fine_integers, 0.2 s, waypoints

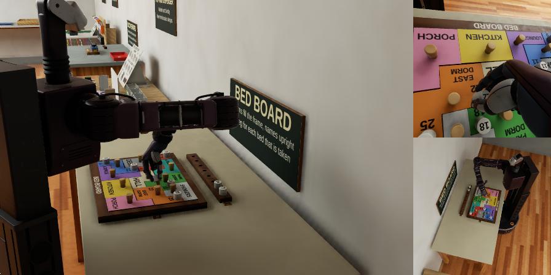R 331 -44 68, -7 -44 -90, -32 86 -39, 15, tips 12 30 105, 18 55 106, 1 60 107, -8 34 56, -18 33 50. Base. Camera -529 -1068 641, 69 65 -32, 68 -73 0
33120,-4415,6811,4594,-28981,6502,1509,1232,2994,10511,1801,5509,10586,84,6017,10671,-820,3380,5571,-1791,3279,5029,0,0,0

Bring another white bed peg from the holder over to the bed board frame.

33083,-4300,6380,4594,-28981,6492,10,1138,4145,10125,1796,5169,10492,224,5124,10409,-824,3396,5607,-1772,3281,5041,11,24,0
